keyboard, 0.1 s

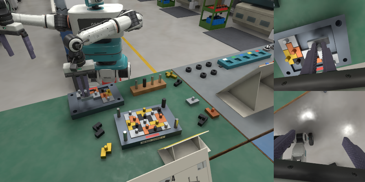R -623 419 841, 0 100 0, -97 -1 24, 128. L -262 540 660, 0 100 0, -96 0 -27, 13. Base. Camera 638, -1 63 78, 100 2 0

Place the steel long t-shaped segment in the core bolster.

L> f7 x13
